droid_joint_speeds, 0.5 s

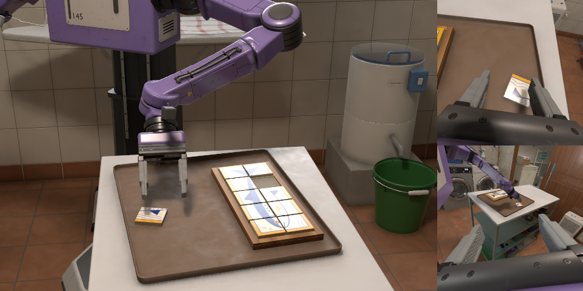R joints 137 128 52 142 116 78 -101, 321 -207 305, 22 95 -23, 93 -13 34, 94. L joints 61 75 92 115 -4 75 73, 546 405 60, 67 37 -64, 48 -88 -1, 67. Torso joints 789. Camera 1464 895 643, -84 -34 -42, -38 93 1

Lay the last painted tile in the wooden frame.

[0.00, 0.00, 0.00, 0.00, 0.00, 0.00, 0.00, 0.00, 0.01, 0.03, -0.03, 0.00, 0.06, -0.23, -0.03, 0.29, 0.000]
